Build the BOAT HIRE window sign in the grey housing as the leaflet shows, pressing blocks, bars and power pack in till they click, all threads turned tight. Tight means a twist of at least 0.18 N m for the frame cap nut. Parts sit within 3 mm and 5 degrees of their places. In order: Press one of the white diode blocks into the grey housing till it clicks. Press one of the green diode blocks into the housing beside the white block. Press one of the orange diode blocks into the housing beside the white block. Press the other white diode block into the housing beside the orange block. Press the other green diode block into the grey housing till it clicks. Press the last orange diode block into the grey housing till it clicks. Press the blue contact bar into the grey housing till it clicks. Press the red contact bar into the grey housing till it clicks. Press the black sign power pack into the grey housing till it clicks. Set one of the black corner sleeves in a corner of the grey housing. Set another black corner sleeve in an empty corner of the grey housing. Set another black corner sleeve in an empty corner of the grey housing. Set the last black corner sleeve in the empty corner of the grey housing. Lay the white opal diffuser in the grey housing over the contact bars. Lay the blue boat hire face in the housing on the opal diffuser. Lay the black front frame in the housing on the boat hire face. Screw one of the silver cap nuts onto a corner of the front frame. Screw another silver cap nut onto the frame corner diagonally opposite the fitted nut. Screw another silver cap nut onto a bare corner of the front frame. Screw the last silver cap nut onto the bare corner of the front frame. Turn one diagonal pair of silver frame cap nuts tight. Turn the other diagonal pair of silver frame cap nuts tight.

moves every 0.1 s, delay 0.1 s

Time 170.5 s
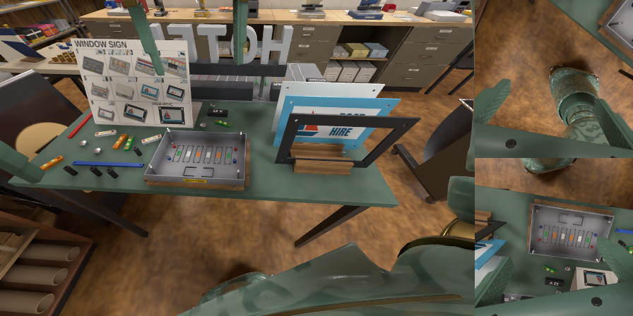C551 R487527317500600500405500469110e557488308 L416549276501600499595500532110e371512221 E482551

hold
E510496
E533487
E559476
E571471
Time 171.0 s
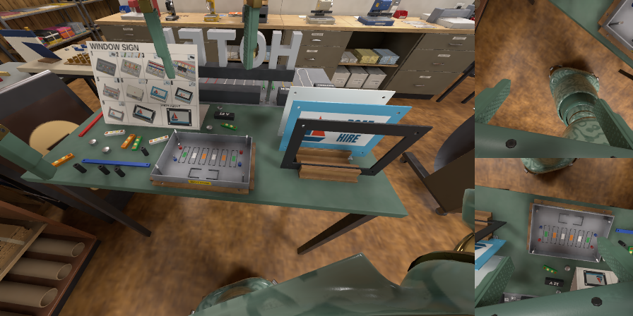C550 R493528317500600500403500476110e563489304 L419550281500600499597500525110e371513230 E486550

E560476
hold
hold
hold
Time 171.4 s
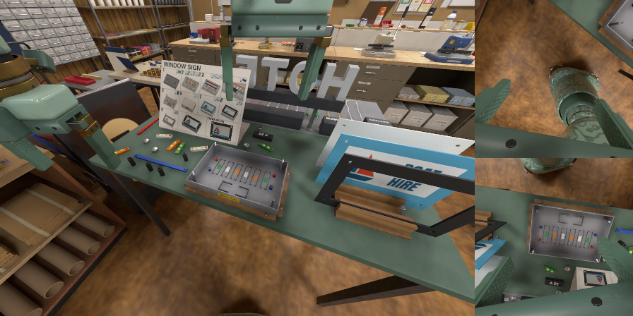C544 R514530315500600500400500499110e578491286 L433552298500600499600500501110e374515259 E499544

hold
R500500499
hold
L500499499
B501502499
B504507495
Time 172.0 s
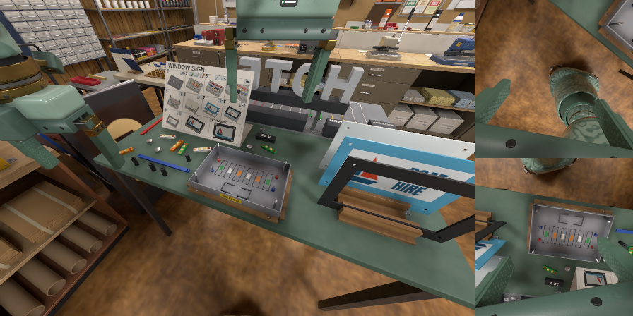C544 R515530315500600500400500500110e579491285 L434552299500600499600500500110e375515260 E500544

B508514490
B513521485
B517527481
B520533477
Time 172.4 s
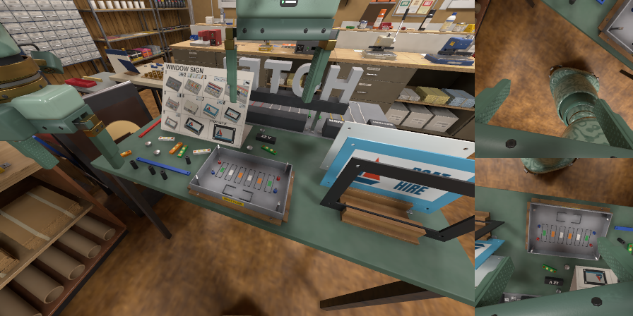C544 R515530315500600500400500500110e578491286 L434551299500600499600500500110e374515261 E500544

B522537474
R499499500 B524539472
L500500500 B525540472
B526540472
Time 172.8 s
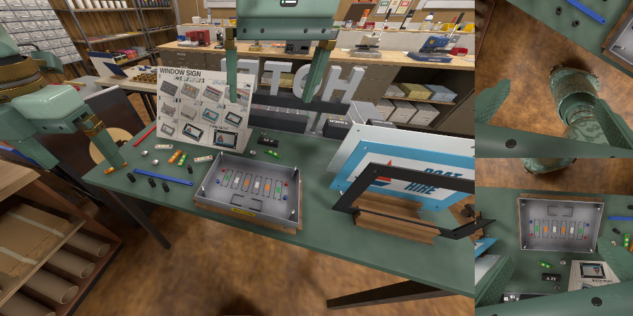C544 R515530315500600500400500500110e579491286 L434552299500600499600500500110e375515261 E500544

B525539472
B522536474
B519532477
B516527481
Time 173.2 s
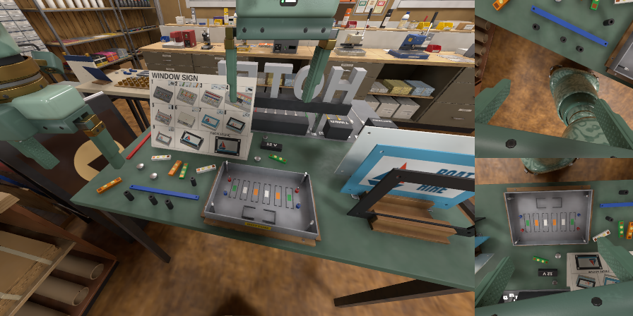C544 R515530315500600500400500500110e579491285 L434552299500600499600500500110e375515260 E500544

B513521486
B509514491
B504506496
hold
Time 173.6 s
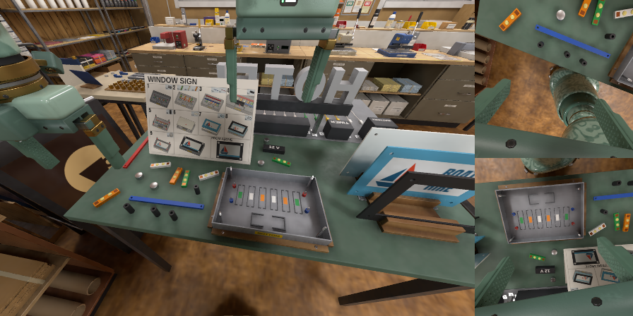C544 R515530315501600500400501500110e579491285 L434552299500600499600500500110e375515260 E500544

hold
hold
hold
hold
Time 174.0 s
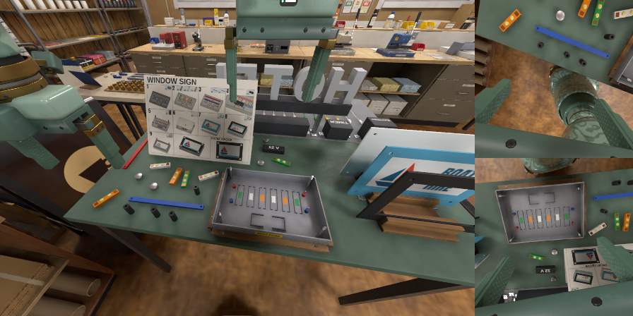C544 R515530315500600500400500500110e578491285 L434552299500600499600500500110e374515261 E500544

hold
R513505494498502503460 L491509504502510500460
R526512489497505506460 L479519511505521499460
R537517485496507508460 L471527516506527500460
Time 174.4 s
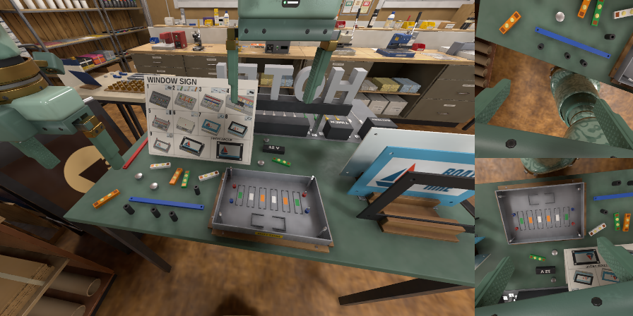C544 R517531314499600499400499501110e582492286 L433553300500600500600500494110e374517260 E500544

R544520481495509508460 L467531517506529502500
R548522480495510508500 L463534518504527503460
R549522480495511508500 L461535518502523503464
R550522480495512507500 L460536518499516503500
